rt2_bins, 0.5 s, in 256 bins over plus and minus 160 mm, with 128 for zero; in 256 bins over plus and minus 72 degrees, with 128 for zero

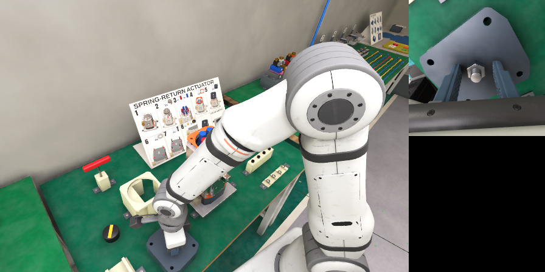R 321 266 794, -1 0 -100, 96 -26 -1, 42. Base. Camera 59 390 1451, 61 -46 -65, -54 -84 8

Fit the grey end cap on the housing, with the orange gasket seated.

0 128 128 128 128 127 128 253 128 128 128
